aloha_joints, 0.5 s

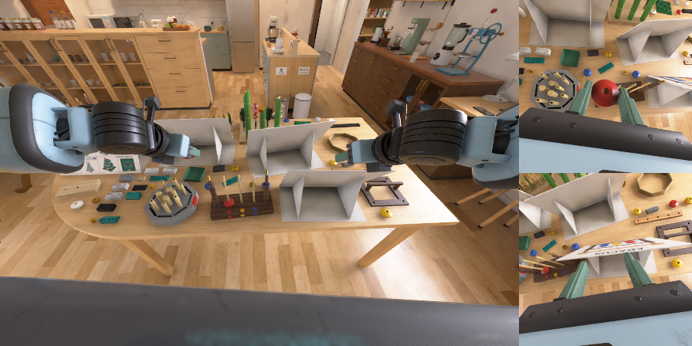R joints 125 57 -113 128 59 -62 -108, 489 -231 362, 66 10 -74, 14 -99 0, 60. L joints 123 57 -110 127 59 -64 -108, 492 228 361, 66 -9 -74, -13 -99 0, 43. Torso joints 505. Base. Head 3 45. Camera 110 2 672, 70 4 -71, 5 -100 0
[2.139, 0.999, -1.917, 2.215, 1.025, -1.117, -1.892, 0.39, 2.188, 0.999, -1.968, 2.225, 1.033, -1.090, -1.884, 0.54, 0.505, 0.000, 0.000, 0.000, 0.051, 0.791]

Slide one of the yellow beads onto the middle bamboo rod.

[2.139, 1.000, -1.917, 2.215, 1.025, -1.117, -1.892, 0.30, 2.188, 0.998, -1.968, 2.226, 1.032, -1.091, -1.883, 0.54, 0.505, -0.004, -0.016, 0.001, 0.052, 0.788]
